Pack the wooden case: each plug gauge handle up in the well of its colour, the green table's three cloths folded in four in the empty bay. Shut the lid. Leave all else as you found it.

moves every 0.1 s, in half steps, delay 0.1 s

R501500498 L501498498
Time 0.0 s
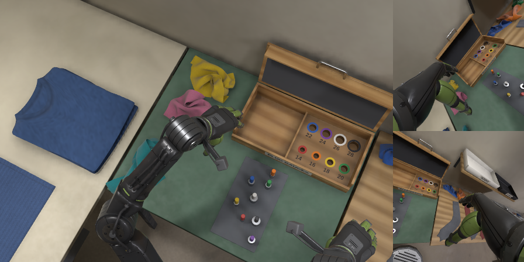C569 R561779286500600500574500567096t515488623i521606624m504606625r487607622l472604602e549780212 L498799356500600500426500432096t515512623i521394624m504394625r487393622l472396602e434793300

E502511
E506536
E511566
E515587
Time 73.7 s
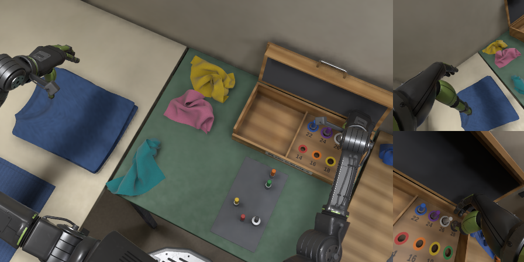C569 R592852379498600502551500586017t515531624i524563625m506562625r490541566l479539559e557815285 L393786394501600500456500410096t515512623i521394624m504394625r487393622l472396602e336767320

hold
R479486476500496500500t500493500i500507500m500508500e521510471
R454474454500490500500
R443480437500484500500
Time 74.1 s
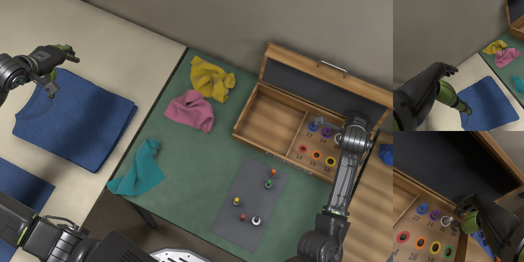C569 R590851378498600501550500587019t515530624i524564625m506564625r490541566l479539559e559815283 L393786395501600500456500410096t515512623i521394624m504394625r487393622l472396602e336767320

R437490436500482500500
R437498436497482499500
R435500438498482501500
R435498438498482501500
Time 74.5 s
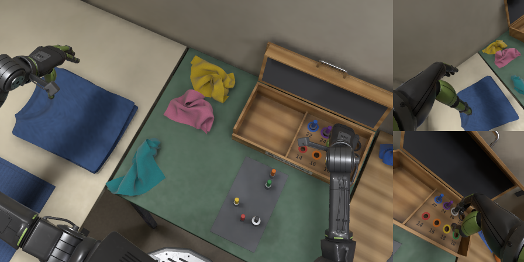C569 R578848366499600502541499591031t514524624i524569625m506570625r490541566l479539559e566822269 L393786394501600500456500410096t515512623i521394624m504394625r487393622l472396602e336767320

R435498438498482501500
R437498436500482500500
R437500436500482500500
R437502436498482501500e513500455
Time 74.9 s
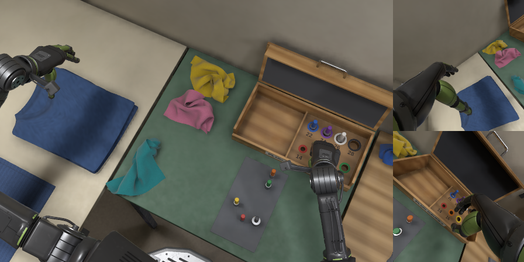C569 R563848352500600501526499596031t514524624i524570625m506570625r490541566l479539559e569826257 L393786395501600500456500410096t515512623i521394624m504394625r487393622l472396602e337767320

R438506438498480501500
R438510438498480501500
R437510436498480501500
R437508436498480501500
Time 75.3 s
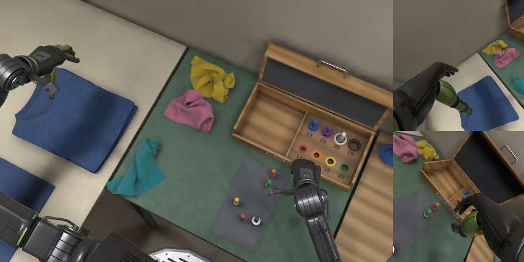C569 R549849339500600501513499599031t514524624i524570625m506570625r490541566l479539559e571827247 L393786394501600500456500410096t515512623i521394624m504394625r487393622l472396602e337767320

R438508438498482501500
R438510438500482500500
R441510439500480500500
R444508444498482501500
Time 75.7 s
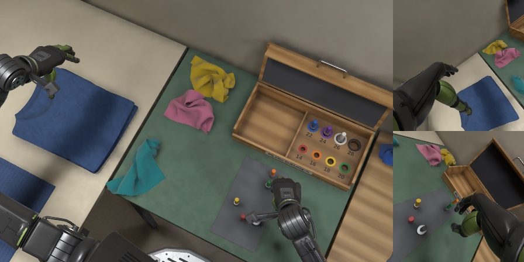C569 R535851326500600501498499600031t514524624i524570625m506570625r490541566l479539559e572827238 L393786394501600500456500410096t515512623i521394624m504394625r487393622l472396602e337767320

R453506452498486501500
R465504463500490500500
R476502475501492502500
R488502486
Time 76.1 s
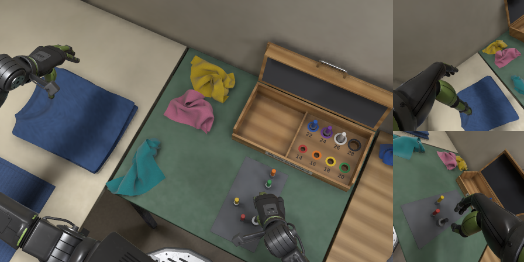C569 R525853315500600501487499599031t514524624i524570625m506570625r490541566l479539559e572827233 L393786394501600500456500410096t515512623i521394624m504394625r487393622l472396602e337767320

R498500494498498501500
hold
hold
hold
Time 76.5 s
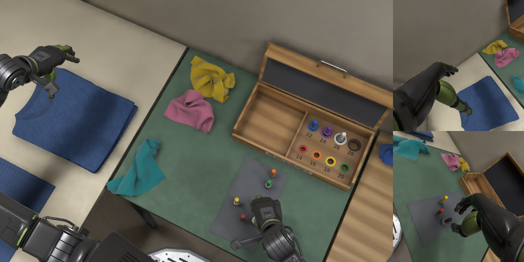C569 R523853314500600500485500599031t514524624i524570625m506570625r490541566l479539559e572827232 L393786394501600500456500410096t515512623i521394624m504394625r487393622l472396602e337767320

R501504497
R501508497
R501510497
R501510497
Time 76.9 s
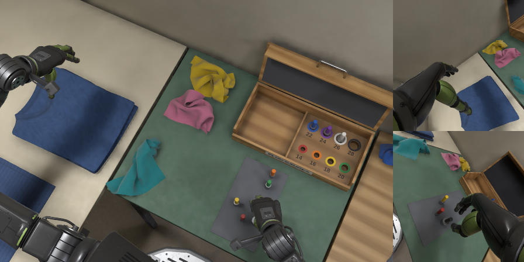C569 R523855314499600500485500599031t514524624i524570625m506570625r490541566l479539559e572827231 L393786394501600500456500410096t515512623i521394624m504394625r487393622l472396602e337767320

R501510494
R501510494
R501510497
R502510499
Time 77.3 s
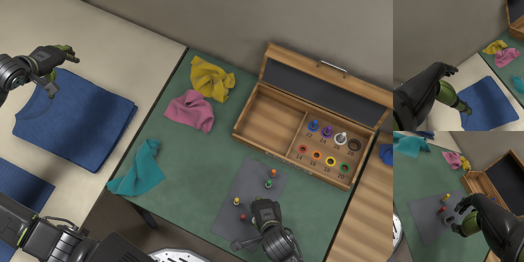C569 R523857313499600500485500599031t514524624i524570625m506570625r490541566l479539559e572828230 L393786394501600500456500410096t515512623i521394624m504394625r487393622l472396602e337767320

R501510497
R501510497
R501510497
R501510497
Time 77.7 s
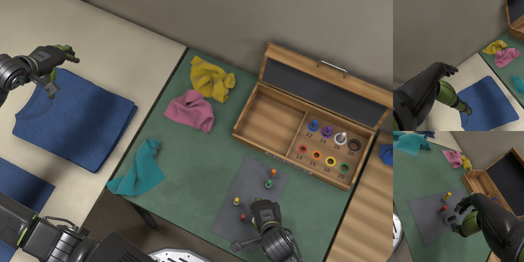C569 R523860313499600500485500599031t514524624i524570625m506570625r490541566l479539559e571828229 L393786394501600500456500410096t515512623i521394624m504394625r487393622l472396602e337767320

R501510497
R502510499
R502510499
R499510498
